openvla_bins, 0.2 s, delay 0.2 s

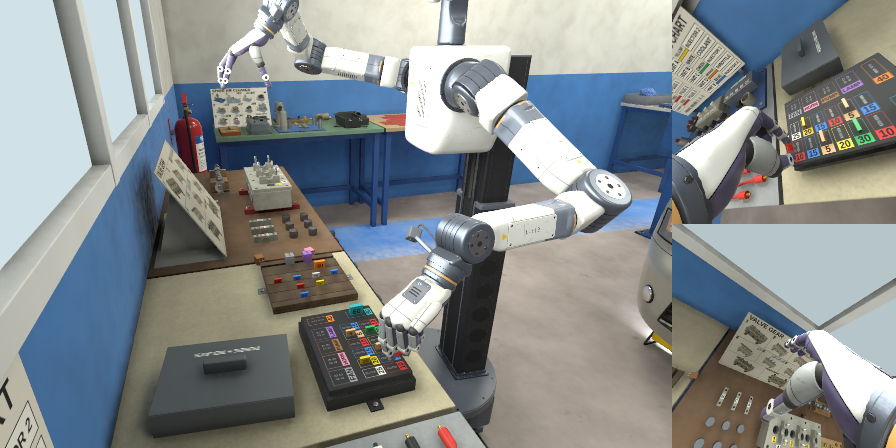R -241 -375 1113, 0 92 39, -98 8 -17, 96, tips 15 -12 123, 21 106 124, 4 106 125, -13 107 122, -28 104 102. L 108 217 706, -1 93 35, 86 -17 48, 5, tips 16 -33 124, 18 -61 126, 6 -45 62, -10 -43 56, -22 -42 51. Base. Camera 1352, 0 -92 -39

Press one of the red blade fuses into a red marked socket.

128 128 128 128 128 128 255 128 128 128 128 128 128 128 128 128 128 128 128 128 128 128 124 130 131 98 147 125 0 128 128 128 128 128 128 128 128 128 128 128 128 128 128 128 128 128 128
